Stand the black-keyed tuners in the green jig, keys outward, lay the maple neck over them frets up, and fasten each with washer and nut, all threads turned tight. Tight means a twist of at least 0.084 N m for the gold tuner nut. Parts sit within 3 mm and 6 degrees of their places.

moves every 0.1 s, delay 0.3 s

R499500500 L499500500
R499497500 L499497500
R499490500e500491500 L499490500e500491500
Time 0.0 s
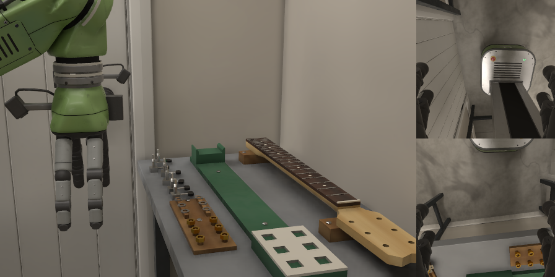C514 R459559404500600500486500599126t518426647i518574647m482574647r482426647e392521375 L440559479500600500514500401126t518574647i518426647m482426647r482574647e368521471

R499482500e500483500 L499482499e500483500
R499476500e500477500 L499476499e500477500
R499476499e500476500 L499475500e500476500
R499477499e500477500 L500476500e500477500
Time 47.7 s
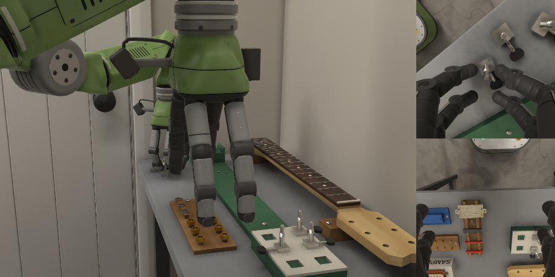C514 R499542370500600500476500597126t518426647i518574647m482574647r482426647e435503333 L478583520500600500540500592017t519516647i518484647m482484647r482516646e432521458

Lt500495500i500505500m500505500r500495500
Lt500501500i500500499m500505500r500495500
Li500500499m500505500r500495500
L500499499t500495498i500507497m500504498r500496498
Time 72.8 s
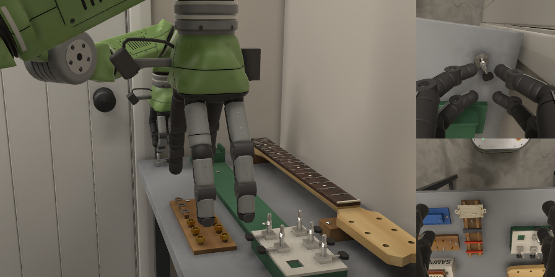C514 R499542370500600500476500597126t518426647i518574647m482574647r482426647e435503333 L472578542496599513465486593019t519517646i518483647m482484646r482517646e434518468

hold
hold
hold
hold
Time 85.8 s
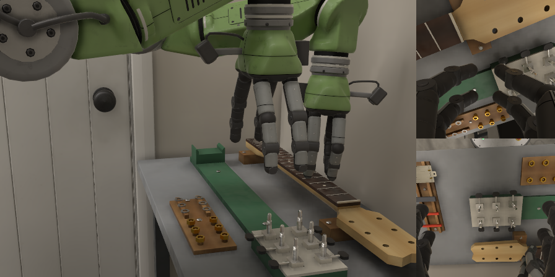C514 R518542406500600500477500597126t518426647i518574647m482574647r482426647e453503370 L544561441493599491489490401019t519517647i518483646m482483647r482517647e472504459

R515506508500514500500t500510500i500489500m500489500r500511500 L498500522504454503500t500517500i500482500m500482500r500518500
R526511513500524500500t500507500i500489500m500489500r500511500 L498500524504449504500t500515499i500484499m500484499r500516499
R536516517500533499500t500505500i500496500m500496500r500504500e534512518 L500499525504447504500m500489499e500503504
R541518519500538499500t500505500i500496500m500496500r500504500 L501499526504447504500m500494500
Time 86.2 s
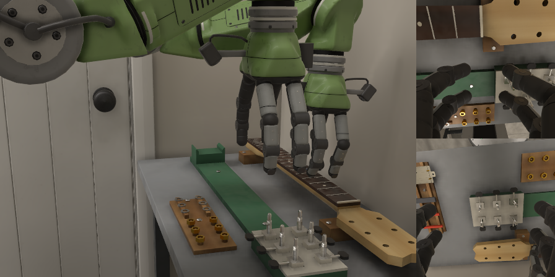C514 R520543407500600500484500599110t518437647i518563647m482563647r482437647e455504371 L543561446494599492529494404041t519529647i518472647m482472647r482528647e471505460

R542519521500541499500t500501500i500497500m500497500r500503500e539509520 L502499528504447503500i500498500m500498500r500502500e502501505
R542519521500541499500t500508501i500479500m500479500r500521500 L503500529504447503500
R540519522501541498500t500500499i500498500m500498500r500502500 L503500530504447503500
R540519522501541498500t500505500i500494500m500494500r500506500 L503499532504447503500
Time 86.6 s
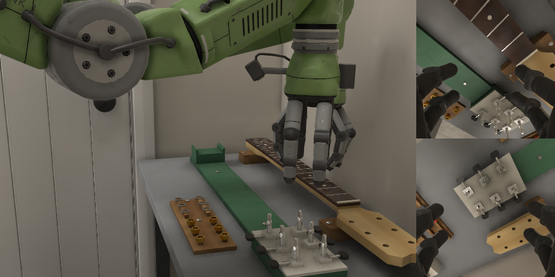C514 R536551415499600499534501594095t518445647i518556647m482556647r482444647e469509379 L544561458495600493589502455066t519541646i518459646m482459646r482541646e470508464

R538520522501540498500t500499499i500509499m500509499r500491499 L503500534504446503500
R531521519501533498500 L502500536504447502500
R523523515501525499500 L501500537503447502500
R513520508501515499500t500499500i500502500m500502500 L500500538503446502500
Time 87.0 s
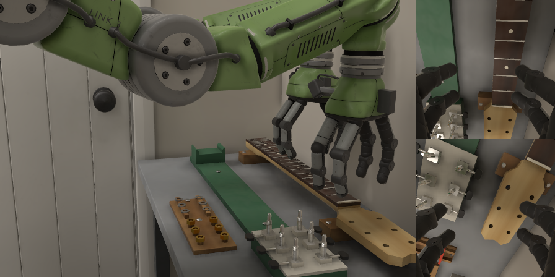C514 R555560424499600499583501556083t518448647i518547647m482547647r482453647e486512388 L546561472495600494593506535067t519541646i518459647m482459646r482541646e472509468

R504514503501507498500r500499500 L499499538503446502500
R500507500 L496499538503447501500
R498502499500500499500 L495499539503447501500
R498500499 L494499539503447501500
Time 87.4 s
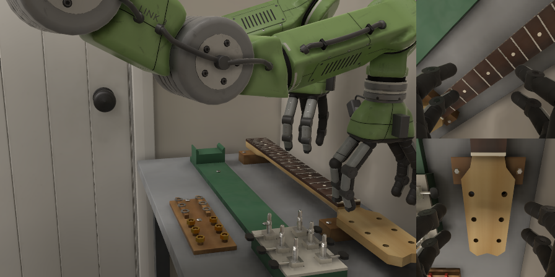C514 R564569430499600500596501527090t518447647i518553647m482553647r482447646e496513393 L547561489496600495537506593067t519541646i518459647m482459646r482541646e474511474

L493499539503447501500
L491499538502447501500
L490499537502446500500
L488500535502446500500
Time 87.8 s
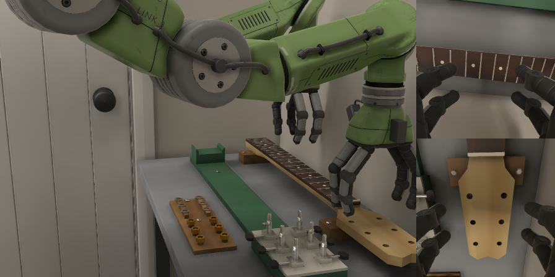C514 R563570430500600500597500526090t518447647i518553647m482553647r482447647e496514393 L544561506498600497458502591067t519541646i518459647m482459646r482541646e474513481

L487501533502447500500
L488504529502451500500
L490508524502458500500
L493511516501472500500
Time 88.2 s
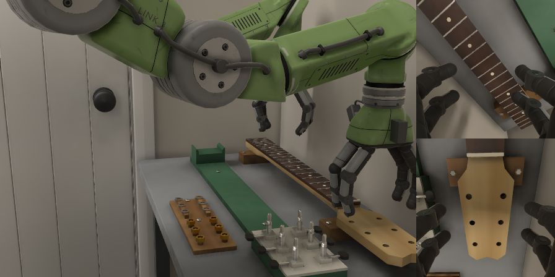C514 R564570430500600500597500526090t518447647i518553647m482553647r482447647e496514393 L540562523499600498405500531067t519541646i518459647m482459646r482541646e473515488

L496512508501484499500
L498508502501493499500
hold
hold
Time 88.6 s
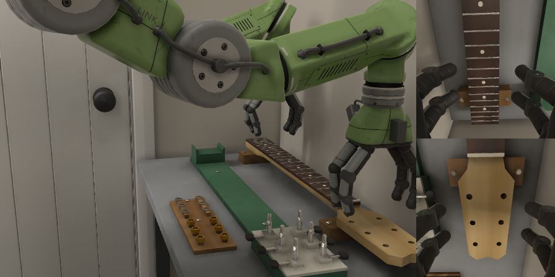C514 R564570430500600500597500526090t518447647i518553647m482553647r482447647e496514393 L536566533500600499403500478067t519541646i518459647m482459646r482541646e472516492

hold
hold
R499499498 L499498498
L499498497
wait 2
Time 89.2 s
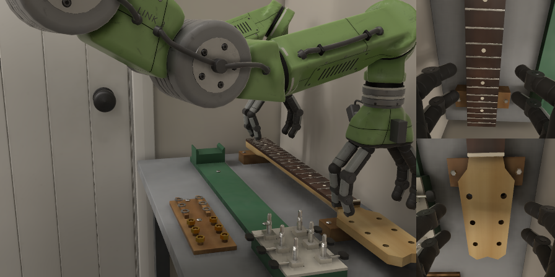C514 R564570430500600500597500526090t518447647i518553647m482553647r482447647e496514393 L536567533501600500403501474067t519541646i518459647m482459646r482541646e471517492

hold
R499507498 L501507498
R500515496 L502516498500501501500
R501520497501501500500 L502520498
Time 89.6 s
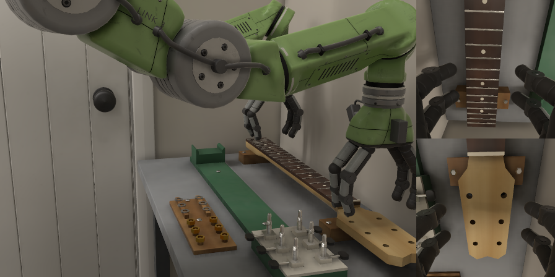C514 R564570430500600500597500526090t518447647i518553647m482553647r482447647e495514393 L536567533501600500403501474067t519541646i518459647m482459646r482541646e471518492

R501520498 L501520498
R500515498 L500516498
R499509499 L499509499
R498504499 L498504499
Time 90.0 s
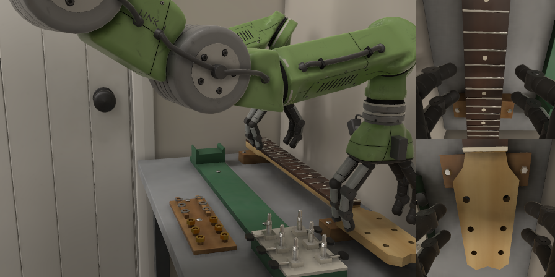C514 R564577430500600500597500525090t518447647i518553647m482553647r482447647e496515393 L537575532499600500403499475067t519541646i518459647m482459646r482541646e472518492

hold
hold
hold
Rt500503500i500498500m500498500r500503500 Lt500497500i500503500m500503500r500497500
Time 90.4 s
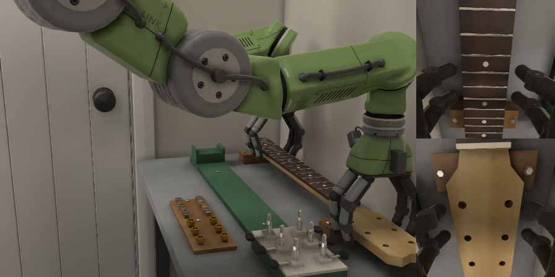C514 R564581429500600500597500525090t518447647i518553647m482553647r482447647e495516393 L537579532499600500403499475067t519541646i518459647m482459646r482541646e472519492

Rt500505500i500495500m500495500r500505500 Lt500495500i500505500m500505500r500495500
Rt500505500r500505500 Lt500495500i500505500r500495500
Ri500495500m500495500r500505500 Lt500495500i500505500m500505500r500495500
Ri500495500m500495500r500505500 Lt500495500i500505500m500505500r500495500
Rt500501500i500495500m500495500r500505500 Lt500495500i500505500m500505500r500495500
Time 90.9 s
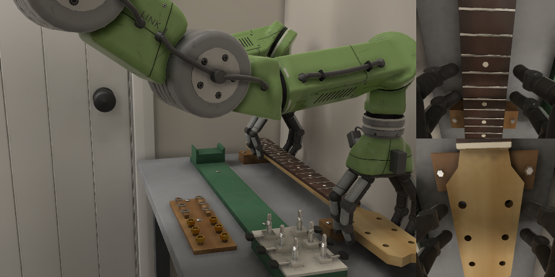C514 R564581429500600500597500525084t518451647i518550647m482550647r482450647e495516393 L537579532500600500403500475060t519538646i518462647m482462646r482538646e472519492

Rt500502500i500495500m500495500r500505500 Lt500495500i500505500m500505500r500495500
Rt500503500i500501500m500495500r500505500 Lt500499500i500501500m500499500r500499500
Rt500503500i500501500m500495500r500505500 Lt500490498i500515497m500515497r500485497
Rt500504500m500501500r500501500 Lt500479494i500531490m500531490r500470490
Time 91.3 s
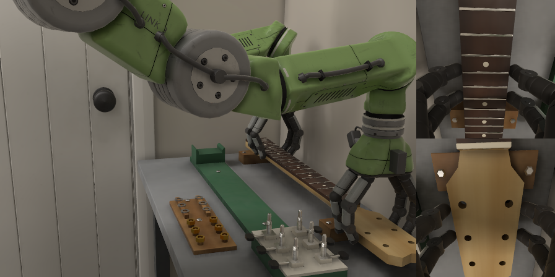C514 R564581429500600500597500525077t518453647i518546647m482545647r482455646e495516393 L537579532500600500403500475050t519533646i518466647m482466647r482533647e472519492

Rt500505500 Lt500471489i500542482m500542482r500459482
Rt500505500i500492500m500491500r500508500 Lm500541483r500460483
Rt500516498i500474497m500473496r500525496 Li500540483
Rt500527494i500459490m500457488r500540489
Rt500530493i500456487m500455485r500543486
Rm500456486
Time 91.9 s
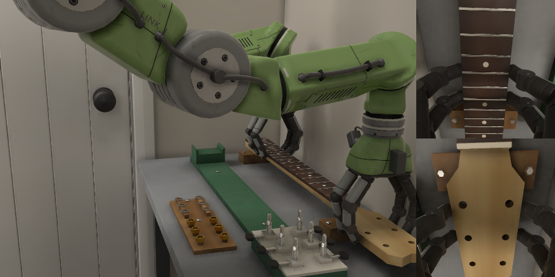C514 R564581429500600500597500525072t518457647i518545647m482544647r482458647e495516393 L537579532500600500403500475046t519530646i518469646m482468646r482531646e471519492

Ri500458488
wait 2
R499494499 L499494499
R499488499 L499488499
R500479499 L499478499
R498472498 L498470499
R496467498 L496466498
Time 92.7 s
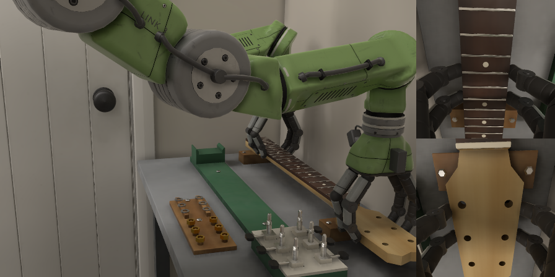C514 R564580429500600500597500525069t518458646i518543647m482541647r482459646e495516393 L537578532500600500403499475046t519530646i518469646m482468646r482531646e471519492

R491468497 L491467497
R481477494 L481476494
R471488492 L471488492
R465495491 L465495491
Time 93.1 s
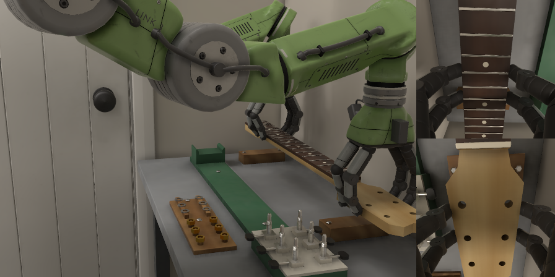C514 R563568429500600501597499525069t518458646i518543647m482541647r482459646e495514392 L536566532500600500403500475046t519530646i518469646m482468646r482531646e472517492

R464498490 L464497491
R465500490 L464498490
R466500491 L465499490
R466501491 L466500491e475503486
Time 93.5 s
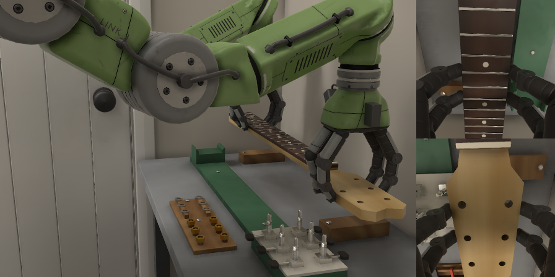C514 R551563426501600501597499525069t518458646i518543647m482541647r482459646e486517389 L524561529500600500403500475046t519530646i518469646m482468646r482531646e464520488

R468503491 L468502492
R475507493 L474507493
R483511495 L482511495
R492510497 L492510498
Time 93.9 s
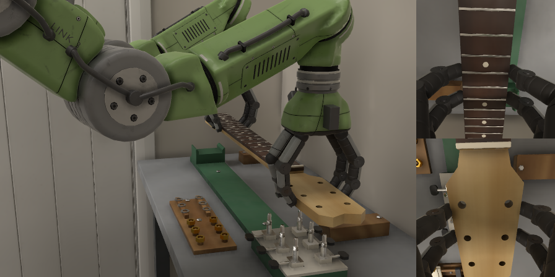C514 R536563422501600501597499525069t518458646i518543647m482541647r482459646e474521383 L510561525500600500403500475046t519530646i518469646m482468646r482531646e452523482

R497508499 L498507499
R500504499 L499503499
hold
hold
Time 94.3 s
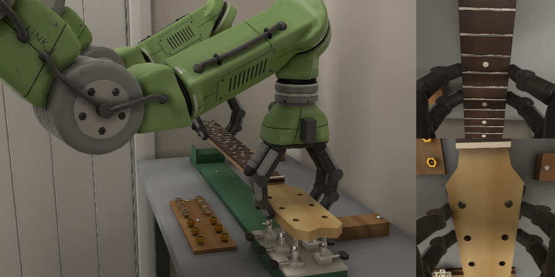C514 R530568421500600500597500525069t518458646i518543647m482541647r482459646e467523379 L503566524500600500403500475046t519530646i518469646m482468646r482531646e445526478

R498498499
L499498499
hold
R499501499 L500500499
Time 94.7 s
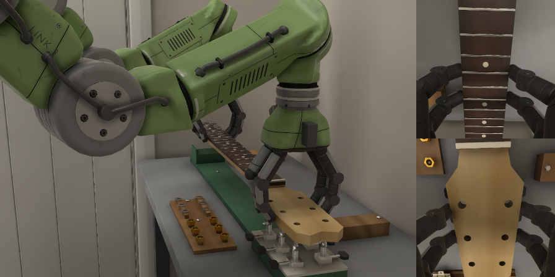C514 R530569421500600500597500525069t518458646i518543647m482541647r482459646e467524379 L503567524500600500403500475046t519530646i518469646m482468646r482531646e445527478

R499503499 L499502499
R499504499 L498504499
R499504499 L498504499
R499503499 L499503499
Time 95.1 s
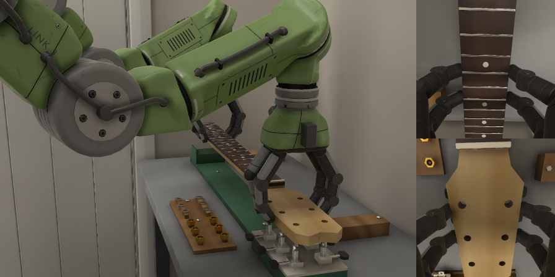C514 R530569421500600500597500525069t518458646i518543647m482541647r482459646e467524379 L503567524500600500403500475046t519530646i518469646m482468646r482531646e445527478

hold
hold
hold
R499502498 L499501499
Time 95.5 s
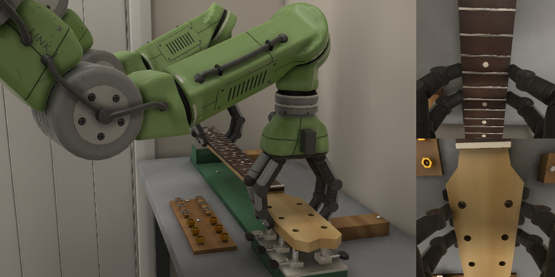C514 R530571421500600500597500525069t518458646i518543647m482541647r482459646e467525379 L503569524500600500403499475046t519530646i518469646m482468646r482531646e445528478

R499506498 L499505499
R499508499 L499507499
R499508499 L499507499
R499507499 L499507499
R499507499 L499506499
